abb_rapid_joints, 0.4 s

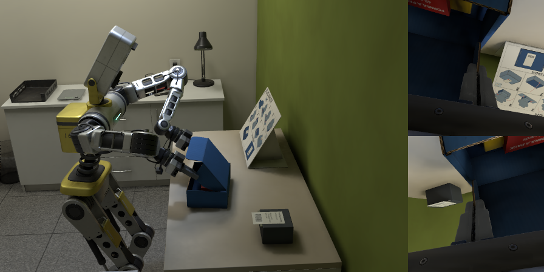R joints 102 30 -125 134 -157 86 123, 444 -112 144, 84 -2 -54, 4 100 2, 2. L joints 106 28 -129 134 -156 85 126, 446 112 146, 84 2 -54, -3 100 -2, 2. Torso joints 398. Base. Camera 682 -1720 1059, -11 90 -41, 99 11 -3
T_ROB_R: MoveAbsJ [102.4,30.2,-125.3,134.3,-157.3,86.4,123.0], vmax, fine, tool0;
T_ROB_R: g_MoveTo 1.9;
T_ROB_L: MoveAbsJ [106.4,27.9,-128.9,134.2,-155.9,84.5,126.5], vmax, fine, tool0;
T_ROB_L: g_MoveTo 1.9;
Set_torso [398.1];
Set_base [0.0,0.0,0.0];

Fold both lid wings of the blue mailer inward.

T_ROB_R: MoveAbsJ [102.6,29.2,-126.9,134.4,-159.0,87.0,124.3], vmax, fine, tool0;
T_ROB_R: g_MoveTo 0.0;
T_ROB_L: MoveAbsJ [106.5,27.1,-130.6,134.5,-157.6,85.0,128.1], vmax, fine, tool0;
T_ROB_L: g_MoveTo 0.0;
Set_torso [397.2];
